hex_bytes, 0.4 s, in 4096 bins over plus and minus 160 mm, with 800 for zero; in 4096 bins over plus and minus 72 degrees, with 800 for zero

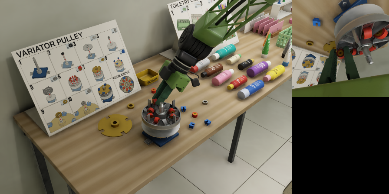R 34 599 812, -51 84 -19, 35 0 -94, 18. Base. Camera 1495, 0 58 82, 100 0 0

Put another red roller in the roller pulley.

80B80080F800800800B2B800800800
